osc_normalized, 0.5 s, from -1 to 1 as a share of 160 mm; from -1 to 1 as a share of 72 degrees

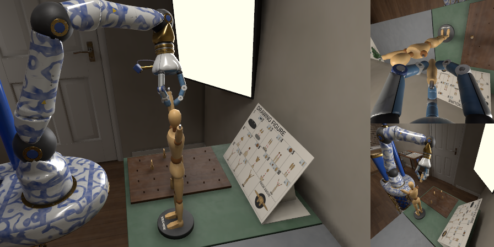R 460 60 434, 0 -46 -89, 58 72 -37, 15, tips 0 -16 145, 14 8 145, -12 7 145. Base. Camera 334 -773 828, 18 85 -49, 98 -21 -2

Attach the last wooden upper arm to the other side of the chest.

[-0.021, -0.131, 0.029, 0.000, 0.000, 0.000, 1.00, 0.000, 0.000, 0.000, 0.000, 0.000, 0.000, 0.000, 0.000, 0.000, 0.000, 0.000, 0.000]
